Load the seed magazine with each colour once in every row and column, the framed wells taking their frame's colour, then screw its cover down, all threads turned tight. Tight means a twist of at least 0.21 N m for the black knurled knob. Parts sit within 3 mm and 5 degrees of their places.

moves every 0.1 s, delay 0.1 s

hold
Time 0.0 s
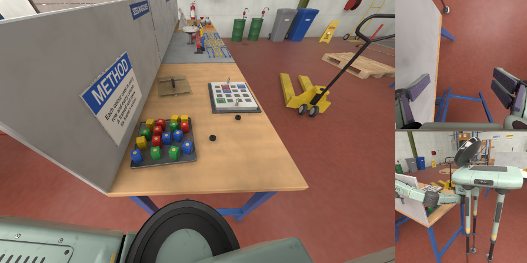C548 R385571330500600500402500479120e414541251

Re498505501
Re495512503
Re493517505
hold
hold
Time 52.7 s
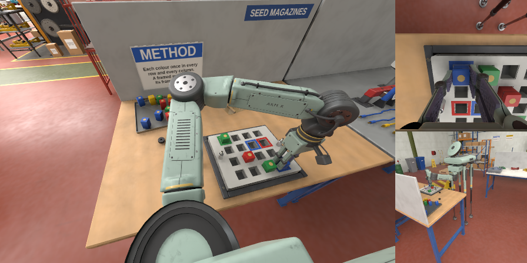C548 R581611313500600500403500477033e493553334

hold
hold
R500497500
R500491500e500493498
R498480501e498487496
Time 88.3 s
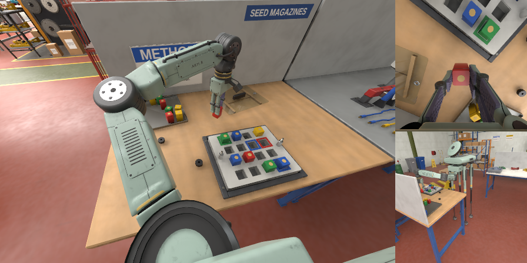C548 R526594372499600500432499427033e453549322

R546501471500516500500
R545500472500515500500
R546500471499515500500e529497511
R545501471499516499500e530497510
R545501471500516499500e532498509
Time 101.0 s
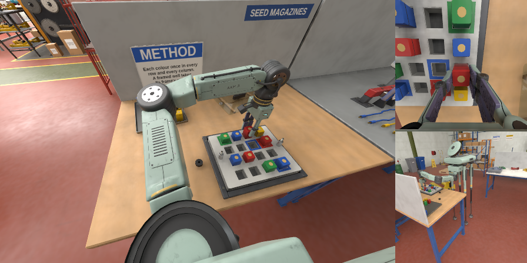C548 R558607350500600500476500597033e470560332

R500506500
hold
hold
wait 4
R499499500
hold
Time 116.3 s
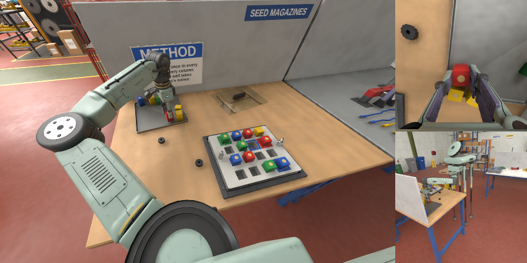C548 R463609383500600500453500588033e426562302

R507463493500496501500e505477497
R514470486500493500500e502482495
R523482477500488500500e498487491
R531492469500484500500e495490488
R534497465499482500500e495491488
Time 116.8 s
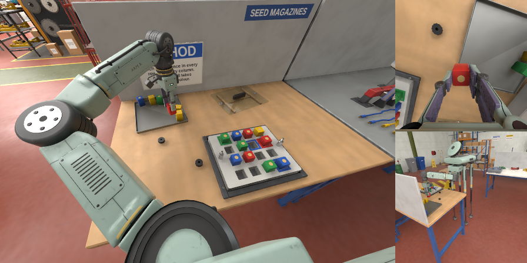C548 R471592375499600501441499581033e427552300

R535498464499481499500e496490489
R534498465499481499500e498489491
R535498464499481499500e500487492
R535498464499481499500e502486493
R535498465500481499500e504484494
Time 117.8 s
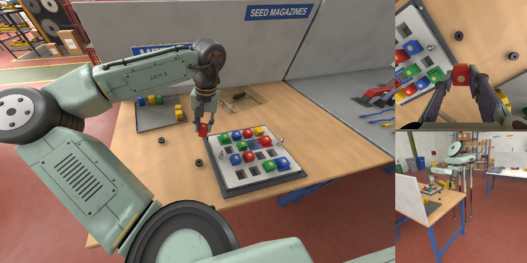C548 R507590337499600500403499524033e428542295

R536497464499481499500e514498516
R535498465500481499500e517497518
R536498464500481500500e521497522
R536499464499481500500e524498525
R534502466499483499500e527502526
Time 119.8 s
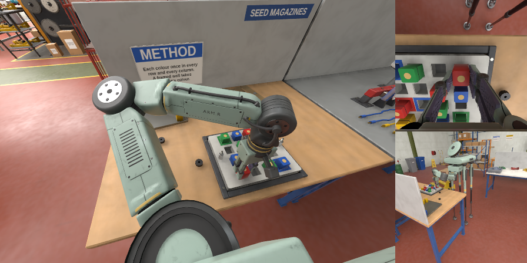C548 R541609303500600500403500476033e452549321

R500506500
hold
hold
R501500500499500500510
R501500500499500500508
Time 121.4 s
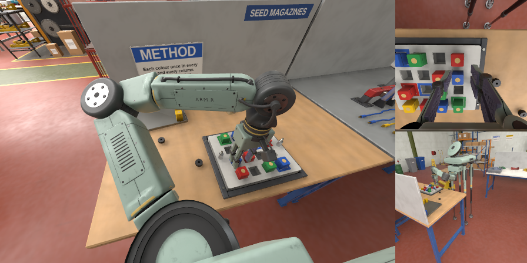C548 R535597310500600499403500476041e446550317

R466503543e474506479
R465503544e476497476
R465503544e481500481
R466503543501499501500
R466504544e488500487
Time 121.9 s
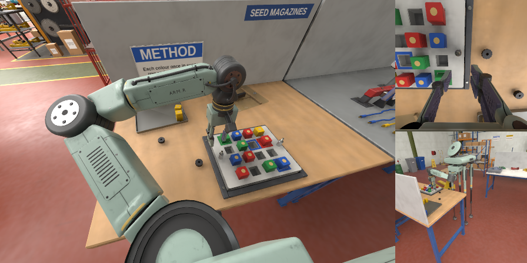C548 R517598333500600499403500476041e432554307

R466504544e491491486
R466502543e494495491
R466502543e497504498
R466504544e498508501
R465504544501499500500e501507504
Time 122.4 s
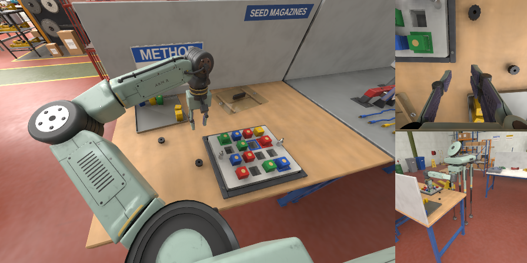C548 R501599354500600499403500476041e428554303

R465503544e503505506
R467503542e506504509
R469503540e508504511
R472504536e508503510
R481502526
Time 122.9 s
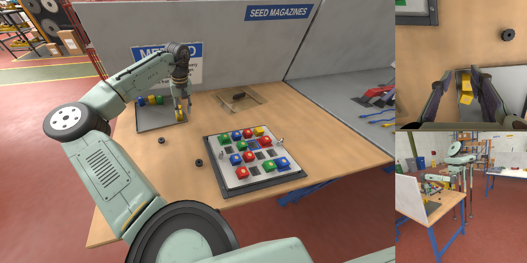C548 R481601378501600499403500475041e431558306

R488501516
R495501508
hold
R500500501
hold
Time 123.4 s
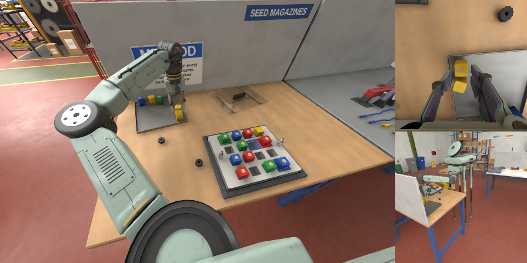C548 R476601386500600499403500475041e433558309

hold
R500504500
R500510500
R500517500
R500522500
R501520499
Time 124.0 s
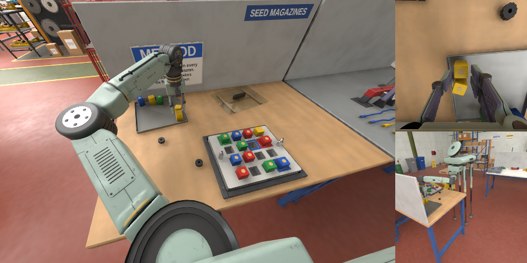C548 R475604386500600500403500475041e432560309

R500513500
R500506500
hold
hold
R500500500500500500485
hold
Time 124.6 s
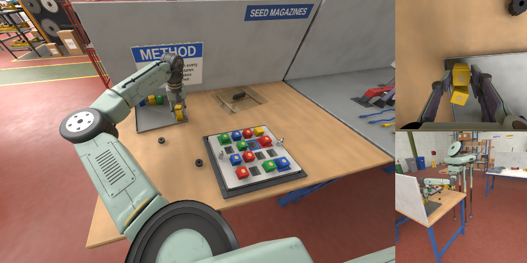C548 R476611386500600500403500475041e431564309

hold
hold
hold
hold
R500499500
R500493500e501493499
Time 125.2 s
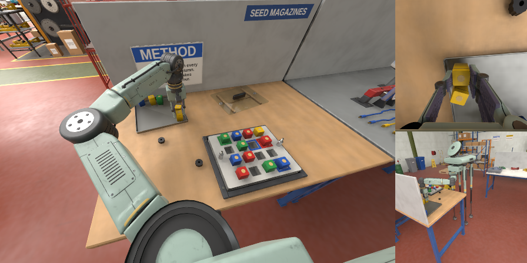C548 R476611386500600500403500475033e431564309

R500485500
R500472500
R502463498
R512463489e505479499
R522472479e501482495
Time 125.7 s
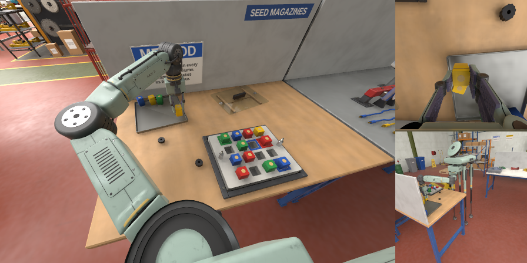C548 R476600386500600500403500475033e433558309

R531486470500501501500e498489494
R538496464e497495494
R540501462e498497496
R541502461e500496498
R541502460e502494500
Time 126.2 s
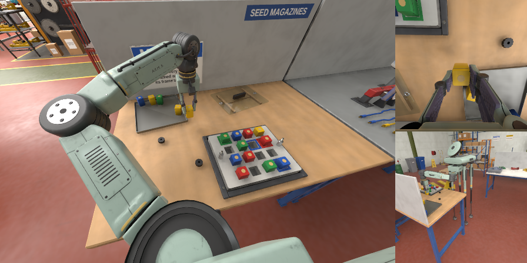C548 R492593370499600501403499476033e432552306

R542502460
R542502461
R542502461
R541502461499501499500e513492509
R540502462e515489509
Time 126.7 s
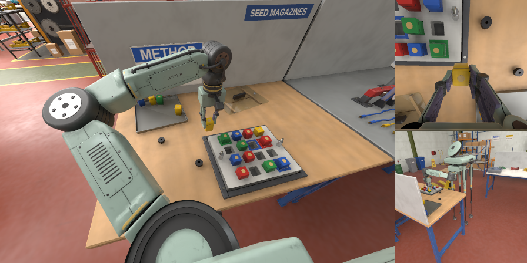C548 R514594349499600500403499476033e436549308

R538501464
R535501468
R525501477
R515501486
R507500494
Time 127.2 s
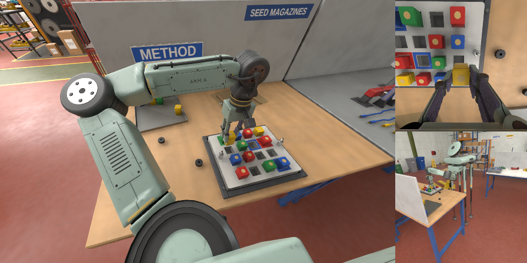C548 R531595333499600500403499477033e445544313

hold
hold
R500500500
R500501500
R500505500
R500510501
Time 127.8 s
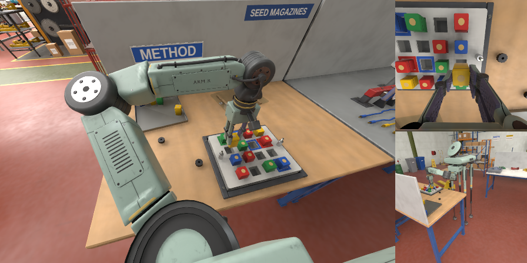C548 R534595330500600500403500476033e446544314

R500519501
R500526501e498509503
R500526501e498507502
R500521500
R500516500
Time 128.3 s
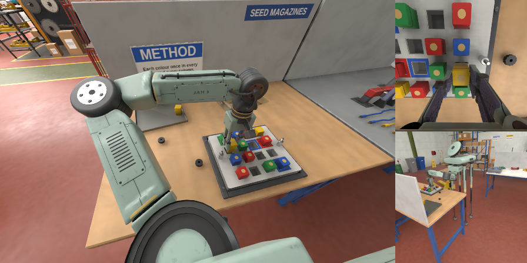C548 R534604330499600499403499476033e445547316

R500512500
R500506500
hold
R500500500
hold
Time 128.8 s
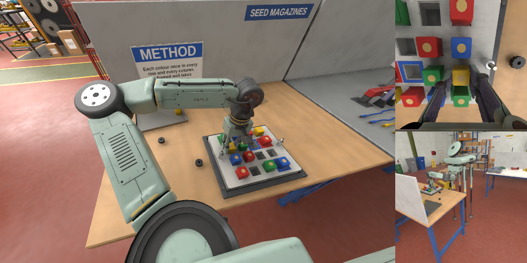C548 R534611330500600500403499476033e445550316

R500500500500500500510
R500500500500500500508
hold
hold
R500499500
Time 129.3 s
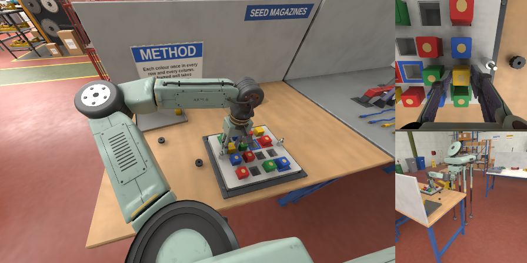C548 R534611330500600500403500477041e445550316

R500494500
R500487500
R499475501
R496467504
R486473516500502500500
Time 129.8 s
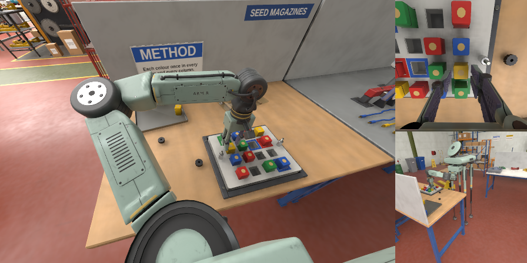C548 R534603331500600500403500477041e445547315

R475484528500504500500e487501490
R467495536500505500500
R465501539500505500500
R464503540500505500500
R465503539501505501500e489510494
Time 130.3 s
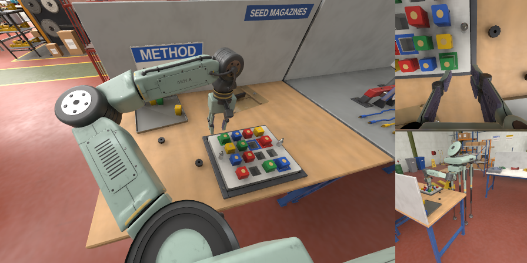C548 R521597345500600499401500483041e438550311

R465503539501505501500e492507495
R465504539501505501500e494508497
R465504539501505500500e496508499
R464504540501505500500e498507501
R464503540500506501500e501506503
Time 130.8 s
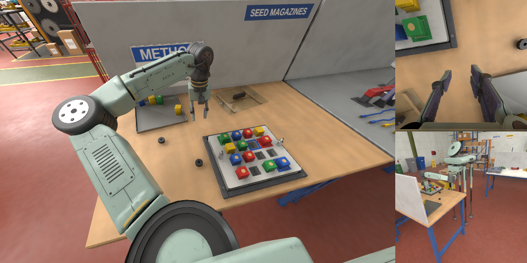C548 R500599368500600500400500493041e434555309

R464503540500506501500e504506506
R465504540501505500500e506506508
R466503539501505500500e507503507
R469503536501505501500
R473502532501504501500
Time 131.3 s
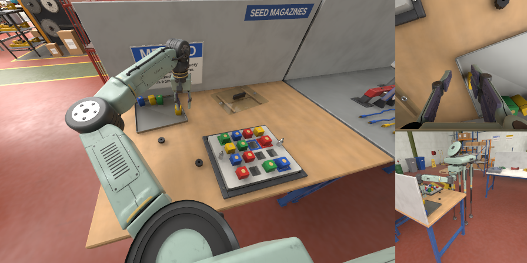C548 R481600389501600499400501503041e436558312

R480502524501503501500
R488501514
R495500507
R499500502
R500500500501500500500
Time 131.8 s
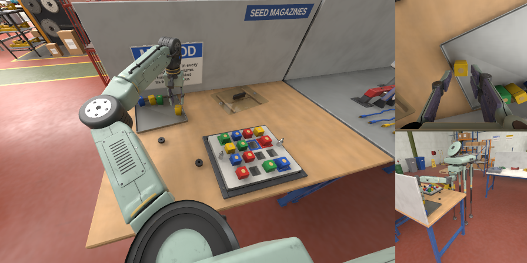C548 R473601398500600499400500507041e441559316

R500500500
R501501500
R501505500
R500510500
R500517500500501500500
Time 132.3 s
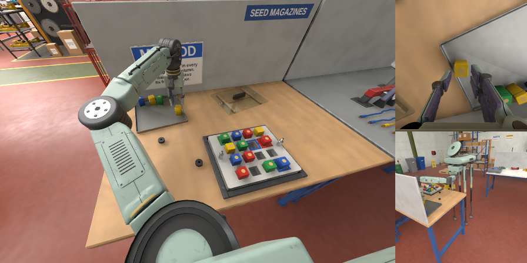C548 R473602398500600500400500507041e440560316

R500521500e496507498
R500519500e497506499
R500512500
R500506500
hold
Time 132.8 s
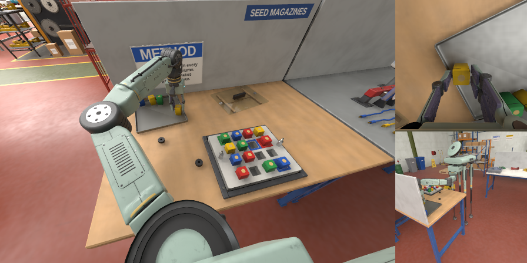C548 R473611398500600500400500508041e439564316

hold
R500500500500500500485
hold
hold
hold
hold
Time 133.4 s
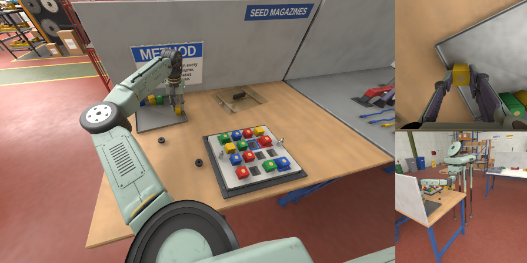C548 R473611398500600500400500508033e439564316

hold
R500499500500500500492
R500494500
R500486500
R500474500
R501465498
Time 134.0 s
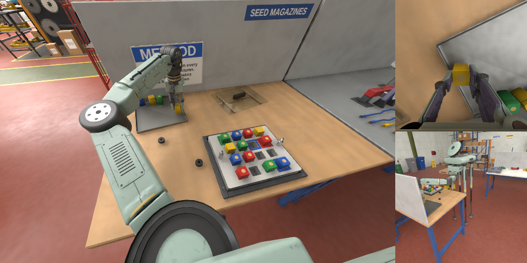C548 R473608398500600500400500508033e439563316

R508463490500499500500e503479497
R517469481500498500500
R526482471500497500500
R532495464500496500500
R535501461499496500500e490497490
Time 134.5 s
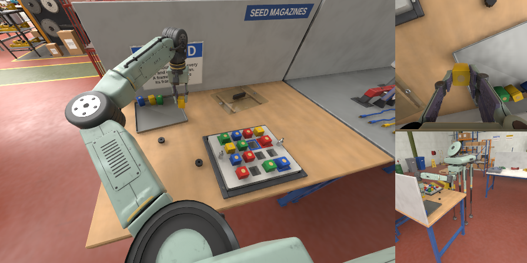C548 R482593389500600501400499505033e438555313

R537502459499496500500e492496491
R536501460499496499500e495496494
R535502460499496499500e497497496
R536502459499496499500e500495498
R536501460499496499500e502494499
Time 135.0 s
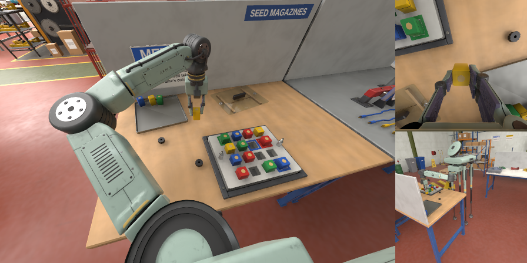C548 R501594367499600501400499497033e435553309

R536501461499496499500e505494502
R536501460499496500500e507493504
R537501459499496500500e509491505
R536501460499496499500e512490506
R537502459499496499500e515489508
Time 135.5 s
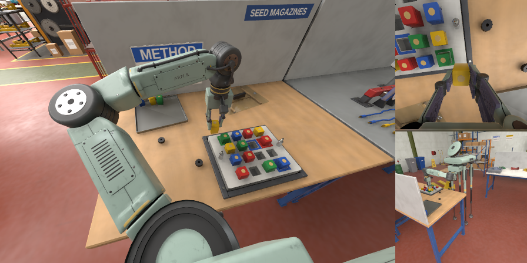C548 R519594345499600501401499490033e437548310

R537501460500496499500e518487509
R536501461500496500500e521489512
R536501460499496500500e524502520
R537501459499496499500e529502521
R535501461499496499500e532503521
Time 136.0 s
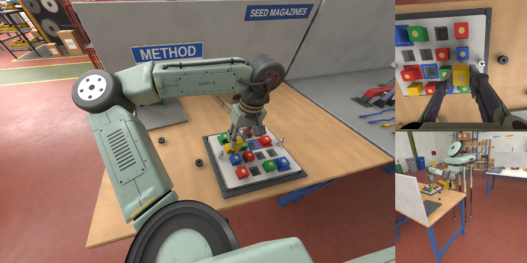C548 R539595324499600501402499482033e448543316

R532501463e534503520
R529501468500497499500e532499515
R521500477
R513500486
R506500494499499500500
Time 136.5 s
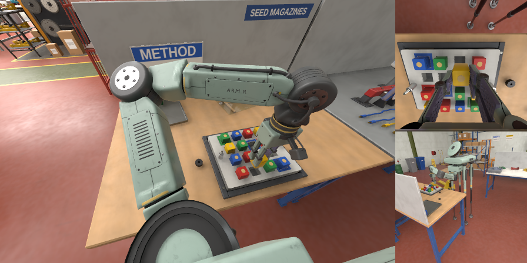C548 R553595307500600501403500477033e464542324

hold
hold
hold
R500505500
R500511500
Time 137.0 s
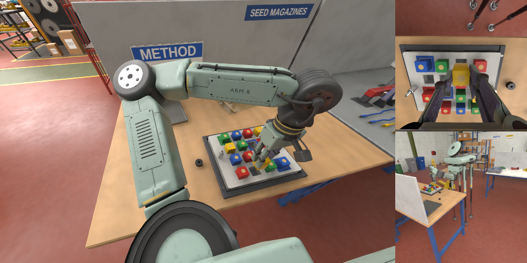C548 R554595307500600500403500476033e466542325

R500519500
R500525500
R500525499
R500522500
R499516500
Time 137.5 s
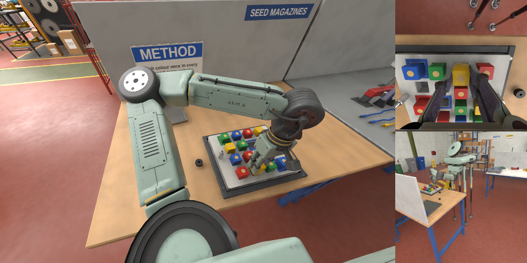C548 R554606306499600500403499476033e466546326

R500512500
R500506500
hold
hold
R500500500
R500500500500500500510
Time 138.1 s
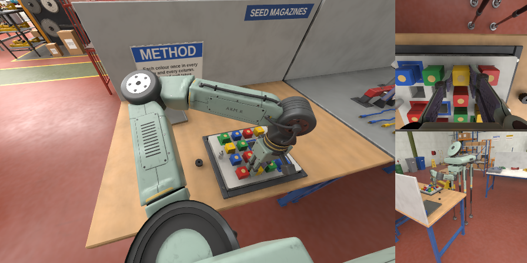C548 R554611306500600500403500476033e466548327

R500500500500500500508
hold
hold
R500499500
R500494500
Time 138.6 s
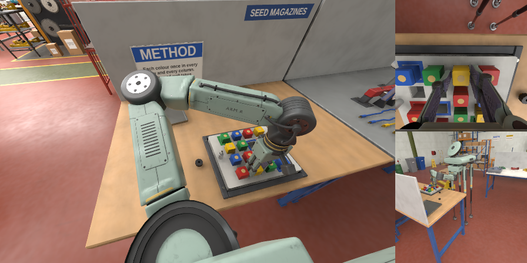C548 R554611306500600500403500476041e466548327

R499486501
R497474502e495487493
R492467505
R476474512501499500500
R460489520501497500500
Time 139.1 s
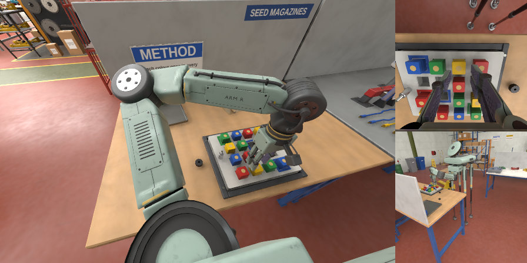C548 R551599308500600500403500476041e464544325

R451498524500496500500
R449501526500496501500
R450501525501496501500
R450501526501496501500
R450502525501497501500e463504464
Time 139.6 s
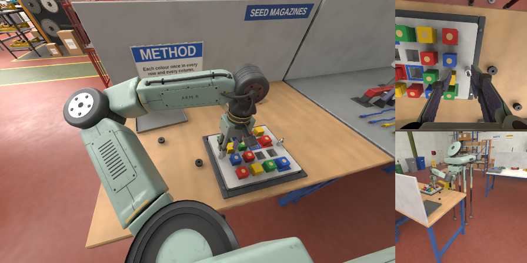C548 R526598321500600502405501470041e439552313

R451502525501497501500e467495460
R450501525501496501500e471501463
R450501525501496501500e476507468
R451502525501497501500e481495466
R450502526501496501500e484493467
